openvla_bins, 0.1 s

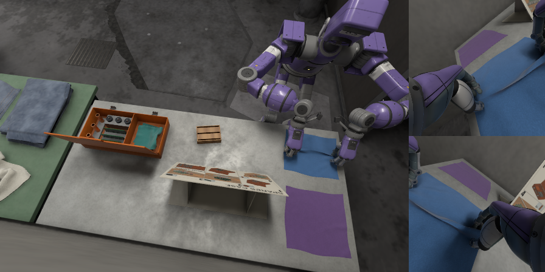R 411 66 1028, 0 46 89, -21 87 -46, 22, tips 15 26 124, 24 61 125, 6 64 125, -10 40 66. L 610 103 1010, -1 46 89, 21 -87 45, 18, tips 15 -28 125, 24 -60 126, 6 -62 125, -10 -40 66. Base. Camera 955, 1 -46 -89

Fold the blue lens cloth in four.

128 128 128 128 128 128 36 128 130 128 128 127 128 128 127 128 128 128 128 128 128 128 128 128 128 23 128 127 128 128 129 128 128 129 128 128 128 128 128 128 128
